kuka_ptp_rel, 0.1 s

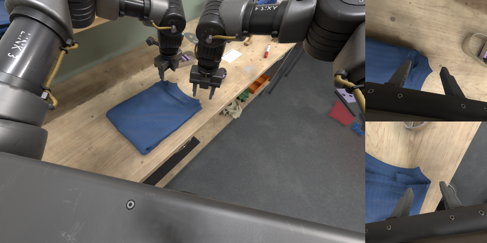R joints 105 -6 -111 76 -70 19 -6, 548 18 232, 2 1 -100, -3 -100 -2, 56. L joints 107 11 -123 79 -68 4 34, 653 193 229, 25 18 -95, 82 -55 12, 62. Torso joints 749. Base. Head 12 57. Camera 119 14 684, 53 11 -84, 20 -98 0

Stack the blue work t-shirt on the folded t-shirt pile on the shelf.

R: PTP_REL {A1 -0.39, A2 0.04, A3 0.63, A4 -0.38, A5 -0.84, A6 -0.19, A7 3.46}
L: PTP_REL {A1 -0.02, A2 -0.11, A3 -0.02, A4 -0.33, A5 -0.18, A6 0.47, A7 -0.31}
